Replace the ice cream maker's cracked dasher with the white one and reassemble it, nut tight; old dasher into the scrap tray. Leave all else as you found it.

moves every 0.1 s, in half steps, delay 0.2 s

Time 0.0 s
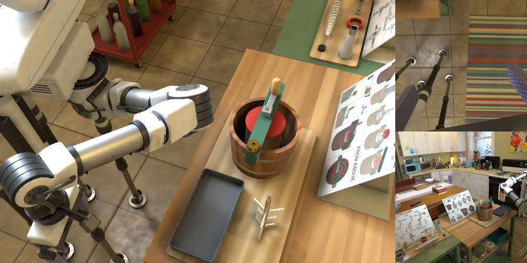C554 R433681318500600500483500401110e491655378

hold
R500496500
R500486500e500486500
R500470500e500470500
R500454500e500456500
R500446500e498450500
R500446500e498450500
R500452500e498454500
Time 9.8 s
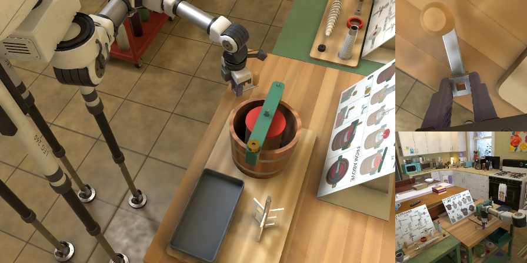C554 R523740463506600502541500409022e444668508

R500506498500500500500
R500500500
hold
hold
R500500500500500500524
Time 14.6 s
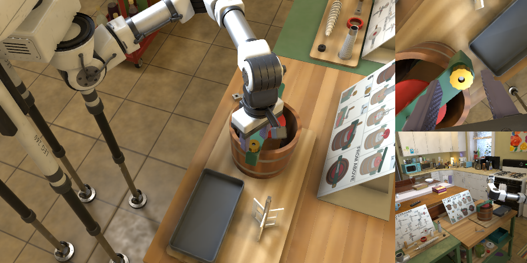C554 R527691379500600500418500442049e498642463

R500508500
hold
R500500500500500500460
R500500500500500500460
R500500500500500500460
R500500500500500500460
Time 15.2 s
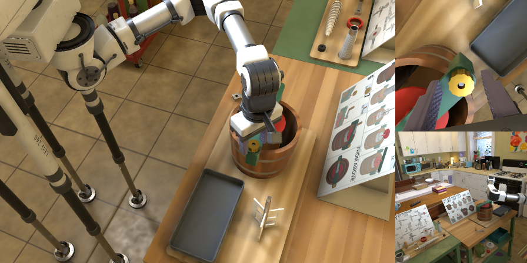C554 R527694379501600500416500446049e499644464

R500500500500500500470
hold
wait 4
R500500500500456500500
R500500502500410500500
R500500502500384502500
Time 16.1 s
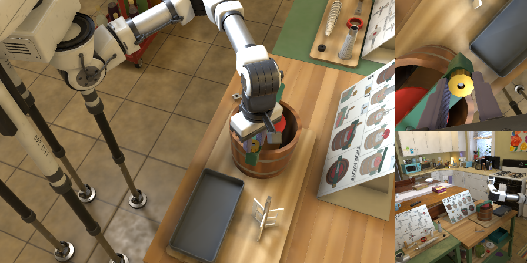C554 R527694379500600500417500445028e499644464

R502500502500382502500
R502500502500382500500
R502500502500382500500
R502500502500382500500
R502500502500382500500e489462496
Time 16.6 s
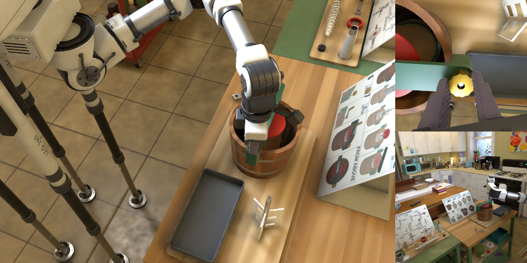C554 R527694379501600500500500400027e497638464

R500500502500382500500
R500500502500382500500e498494500
R500500502500382500500
R500500502500382500500e502508502
R500500502500382500500e501506504
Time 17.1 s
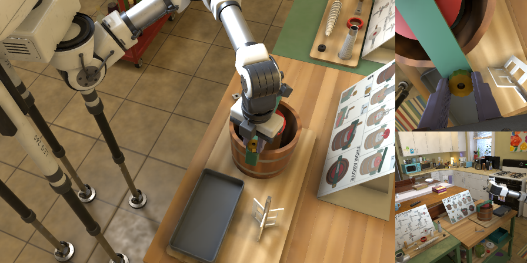C554 R527694378500600501585500447027e496631463

R500500502500382500500
R501500504500382500500e500504502
R500500502500382500500e500504502
R500500502500382500500e498500502
R500500502500382500500e501506504
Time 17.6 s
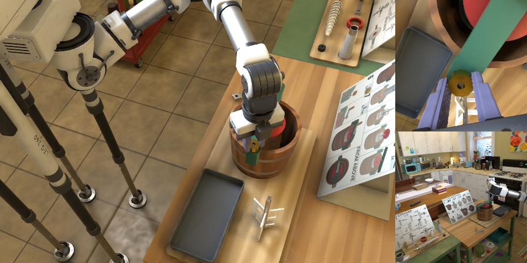C554 R527694378500600501589500545027e496632462

R500500502500382500500
R500500502500382500500e496492503
R500500502500382500500e499502504
R500500502500382500500
R500500502500382500500e499504504
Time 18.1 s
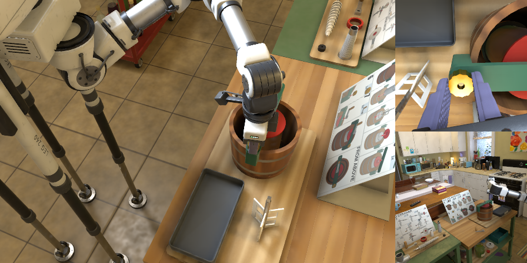C554 R527694379500600501509499600027e496631462

R500500502500382500500e499506506
R500500502500382500500
R500500502500382500500e497496505
R500500500500382500500e499502504
R500500500500390500500
